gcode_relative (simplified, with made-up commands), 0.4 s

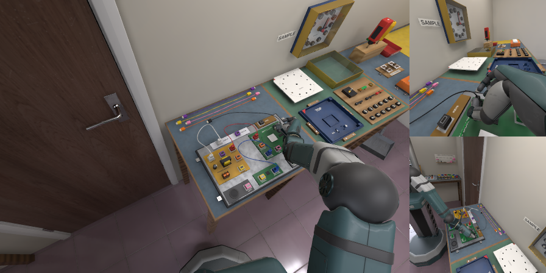R 390 663 36, -18 75 -64, 95 29 8, 10, tips 17 30 107, 17 66 108, 7 43 72. Base. Head 77 58. Camera -45 240 742, 11 51 -85, 98 -22 0

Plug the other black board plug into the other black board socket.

G91 G1 X-21.3 Y-12.7 Z29.8 A-3.3 B-2.7 C3.5 S41.6
M100 (thumb) -1.0 -19.2 12.0
M100 (index) -1.6 23.2 15.0
M100 (middle) -0.5 0.5 1.1
